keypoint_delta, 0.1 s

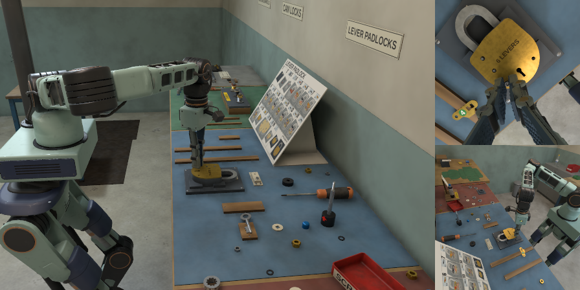R -53 529 1007, 0 100 1, -41 1 -91, 7. Base. Camera 590, 1 43 90, 100 -1 0

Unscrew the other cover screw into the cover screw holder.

R500500500490501497513500501 B500500500
